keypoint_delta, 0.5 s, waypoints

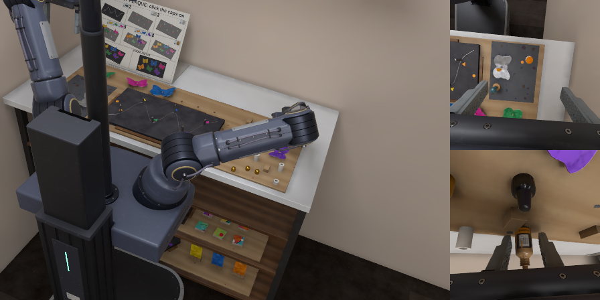R 350 1023 1386, -12 71 70, -99 0 -16, 41. L -481 759 1463, -8 97 -21, -94 0 34, 110. Base. Camera 1905, 9 65 75, 99 -13 0

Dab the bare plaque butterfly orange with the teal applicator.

R490442453500522473509521475 L562578503547505513471505541 B500500500
